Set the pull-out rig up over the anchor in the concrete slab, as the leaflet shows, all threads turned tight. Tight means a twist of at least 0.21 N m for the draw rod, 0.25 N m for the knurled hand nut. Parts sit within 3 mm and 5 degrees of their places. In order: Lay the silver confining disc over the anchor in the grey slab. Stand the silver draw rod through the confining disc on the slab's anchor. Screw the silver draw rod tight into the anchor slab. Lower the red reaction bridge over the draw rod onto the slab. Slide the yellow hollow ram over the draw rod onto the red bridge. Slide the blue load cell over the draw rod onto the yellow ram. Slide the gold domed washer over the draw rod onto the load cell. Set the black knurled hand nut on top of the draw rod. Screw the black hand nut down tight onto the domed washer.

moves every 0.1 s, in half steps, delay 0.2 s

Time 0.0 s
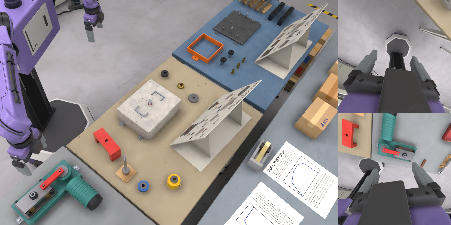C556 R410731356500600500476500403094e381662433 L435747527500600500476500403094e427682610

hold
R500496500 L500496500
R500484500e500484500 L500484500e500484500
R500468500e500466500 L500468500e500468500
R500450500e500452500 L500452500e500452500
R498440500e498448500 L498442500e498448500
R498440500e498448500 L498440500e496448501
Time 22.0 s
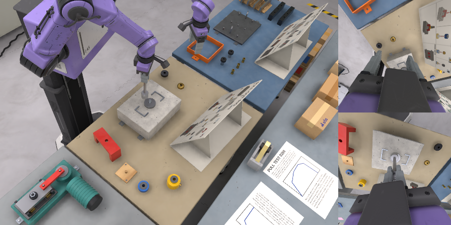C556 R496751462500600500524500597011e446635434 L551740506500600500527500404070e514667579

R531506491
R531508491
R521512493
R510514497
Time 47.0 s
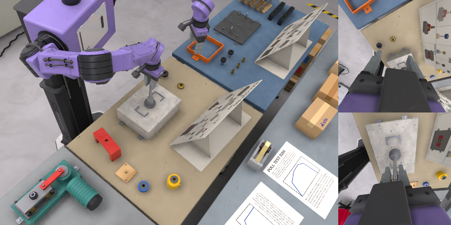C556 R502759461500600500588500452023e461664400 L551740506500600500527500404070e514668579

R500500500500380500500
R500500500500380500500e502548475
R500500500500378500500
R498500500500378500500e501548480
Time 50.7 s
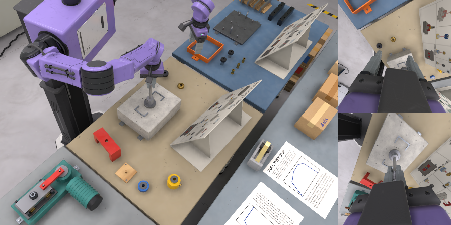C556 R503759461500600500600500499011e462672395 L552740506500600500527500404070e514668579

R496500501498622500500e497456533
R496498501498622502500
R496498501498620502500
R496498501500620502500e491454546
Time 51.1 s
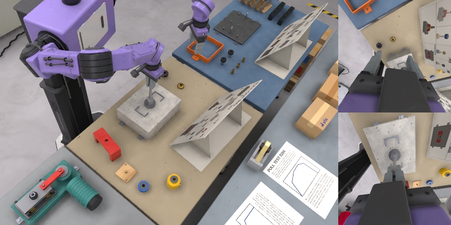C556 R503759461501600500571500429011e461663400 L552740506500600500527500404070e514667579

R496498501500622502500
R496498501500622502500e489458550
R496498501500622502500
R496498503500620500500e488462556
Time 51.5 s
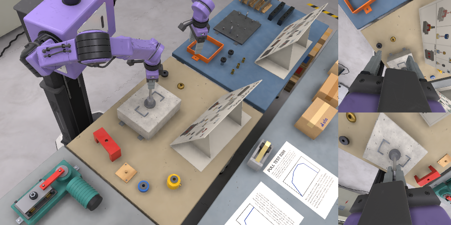C556 R503759461500600500501500400011e460654408 L552740506500600500527500404070e514668579

R496498503500620500500
R496498503500620500500
R496498503500622500500e485472563
R496498503498622500500
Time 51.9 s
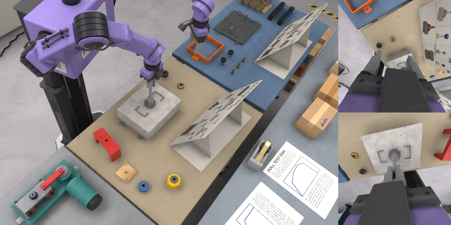C556 R503759461500600500431500428011e458647419 L552740506500600500527500404070e514667579

R496498503498610500500
R498498502498588500500
R498498502498558500500
R498498502498530500500
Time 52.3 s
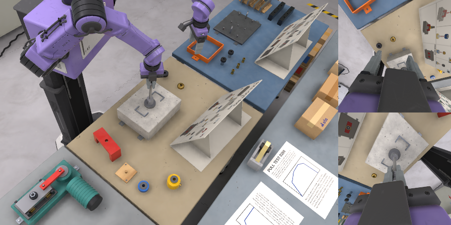C556 R503760461500600501400500494011e455642430 L552740506500600500527500404070e514667579

hold
hold
hold
R498498502498498500512
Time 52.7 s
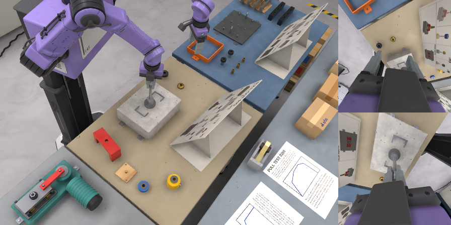C556 R503760461500600500401500513011e454641435 L552740506500600500527500404070e514667579

hold
R498498502
R500498500500500500500
R500500500500488500500e502504486
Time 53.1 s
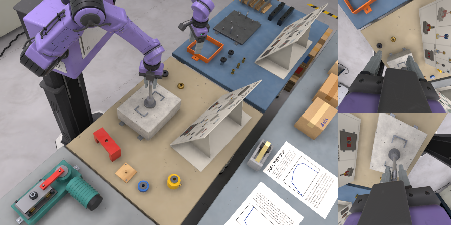C556 R502759461500600500401500513023e454641435 L551740507500600500527500404070e514667579

R500500498500468500500
R498500500500438500500
R500500500500410500500
R500500500500390500500e517520441
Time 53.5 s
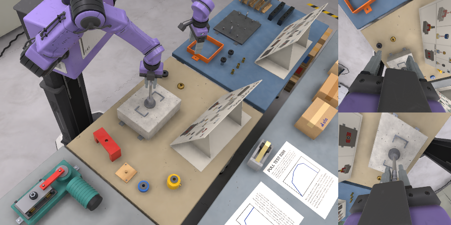C556 R502759461500600500400500500023e454642433 L551740507500600500527500404070e514668579

R500500500500380500500
R500500498500380500500
R500500498500380500500e515534437
R500500500500380500500
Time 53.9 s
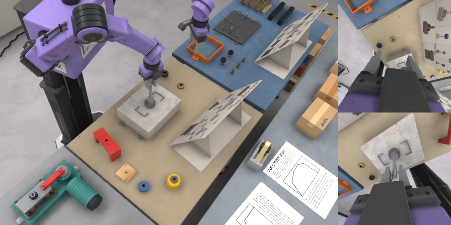C556 R502759461500600500423500436023e456645423 L551740507500600500527500404070e514667579

R500500500500380500500
R500500500500380500500e512544446
R500500500500380500500
R500500500500378500500e511550450
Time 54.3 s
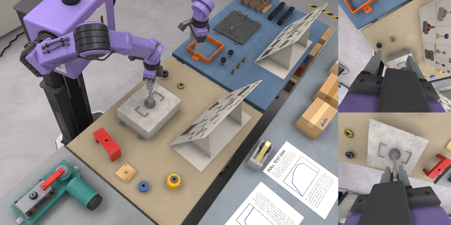C556 R502759461500600500490500401023e459651412 L551740506500600500527500404070e514667579

R500500500500378500500
R498500500500380500500e510552458
R500500500500380500500
R500500500500380500500
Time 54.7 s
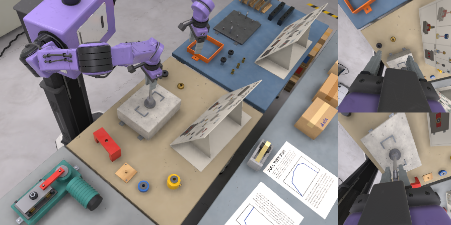C556 R502759461500600500563500422023e461660403 L551740506500600500527500404070e514668579

R500502500500380500500e506546473
R498502500500380500500
R498500500500378500500e504550475
R500500500500378500500
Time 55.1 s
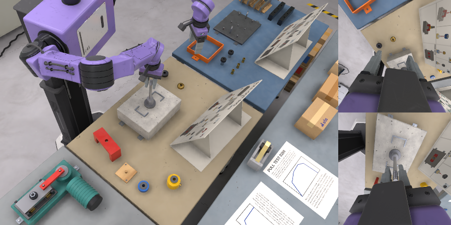C556 R502759461500600500599500488023e462668397 L551740506500600500527500404070e514667579

R500500500500380500500e501546478
R500500500500380500500
R500500500500380500500e502546486
R500500500500378500500
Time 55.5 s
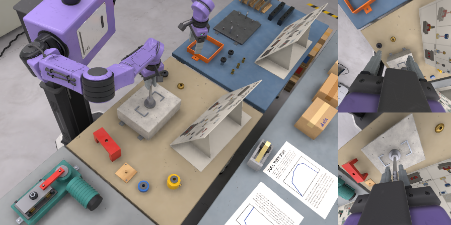C556 R502759461500600500579500561023e463677392 L551740506500600500527500404070e514667579

R498500500502380500500e498546484
R498500500502378500500
R498500500502380500500e498546490
R500500500500390500500
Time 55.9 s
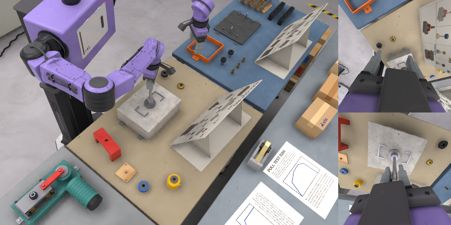C556 R502759461500600500513500599023e463685390 L551740506500600500527500404070e514667579

R500502500500412500500
R500502500500440498500
R500500500
R500498500500490500500
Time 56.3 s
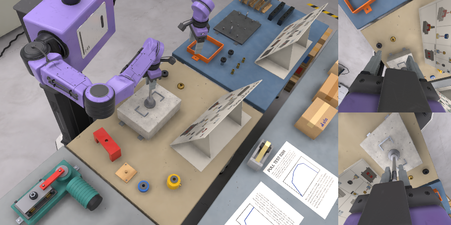C556 R502759461500600500450500587023e462692388 L551740506500600500527500404070e514667579

hold
R500500500
hold
R500500500500500500477
hold
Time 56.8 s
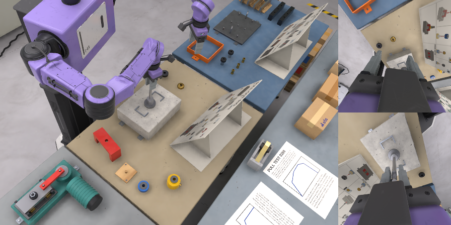C556 R502759461500600500443500582023e462692388 L551740506500600500527500404070e514667579

hold
hold
R498500502500512500500
R498500502500532500500e500496500
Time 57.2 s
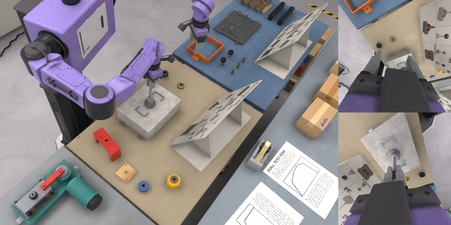C556 R503759461500600500443500582011e462692388 L552740506500600500527500404070e514667579

R498500502500562500500
R498500502500592500500e501474504
R498500502500612500500
R498500502500620500500e502462510
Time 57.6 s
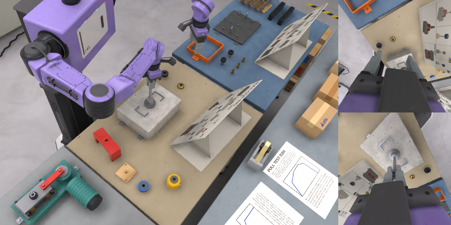C556 R503759461500600500466500594011e462691388 L551740506500600500527500404070e514667579

R498500502500622500500
R498500502500622500500e500460510
R498500502500622500500
R498500500498620500500e500458516
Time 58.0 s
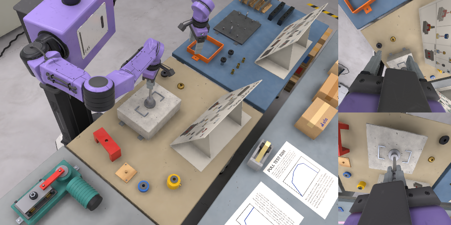C556 R503759461500600500540500592011e463684390 L551740506500600500527500404070e514668579

R498500500498620500500
R498498500498622500500e499458520
R498498500498622500500
R496498501498622500500e498456527
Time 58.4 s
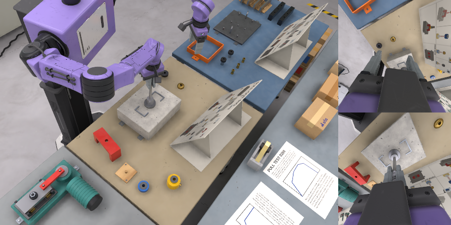C556 R503759461500600500593500538011e462676393 L551740506500600500527500404070e514667579

R496498501498622500500
R496498501498620500500
R496498501498620502500e497452535
R496498501498622502500
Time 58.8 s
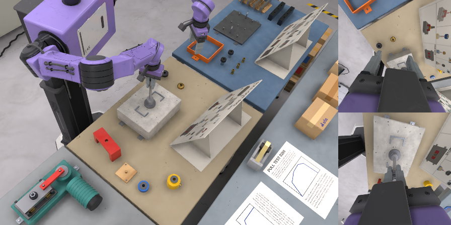C556 R503759461501600500592500461011e462668397 L552740506500600500527500404070e514668579

R496498501498622502500e494454541
R496498501498622502500
R496498501500620502500e491456548
R496498501500622502500e489458550
